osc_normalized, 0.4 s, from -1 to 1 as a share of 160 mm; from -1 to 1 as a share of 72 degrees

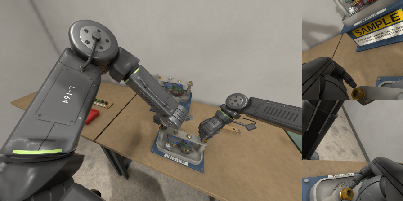R 467 -100 148, 0 0 -100, -68 73 0, 12, tips 12 22 105, 13 57 105, 6 36 62, -8 34 55, -18 33 50. L 463 107 149, 0 0 -100, -74 -67 0, 12, tips 13 -22 105, 13 -57 105, 5 -36 63, -8 -34 56, -18 -33 50. Base. Camera 135 33 576, 72 31 -62, 39 -92 0

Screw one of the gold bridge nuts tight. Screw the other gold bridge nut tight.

[0.001, -0.007, -0.002, -0.007, 0.003, -0.635, 0.92, 0.001, 0.025, 0.000, 0.001, -0.014, 0.001, 0.000, 0.000, 0.000, 0.000, 0.000, 0.000, 0.000, 0.000, 0.000, -0.001, -0.009, 0.005, -0.002, 0.001, -0.636, 0.83, -0.002, 0.009, 0.001, 0.001, 0.018, 0.000, 0.000, 0.000, 0.000, 0.000, 0.000, 0.000, 0.000, 0.000, 0.000, 0.000, 0.000, 0.000]
